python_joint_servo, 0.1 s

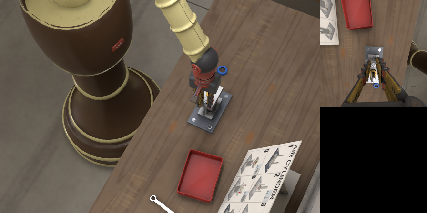R joints -1 26 38 85 0 30 -108, 603 13 142, 0 0 -100, -95 -32 0, 19. Torso joints 412. Camera 1104 -602 1767, -34 28 -90, 75 66 -8
arm.servo_j([-0.020, 0.454, 0.658, 1.489, 0.005, 0.530, -1.880])
arm.gripper.move(0.019)
torso.move(0.412)

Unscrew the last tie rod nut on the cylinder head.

arm.servo_j([-0.021, 0.450, 0.661, 1.494, -0.002, 0.528, -1.408])
arm.gripper.move(0.010)
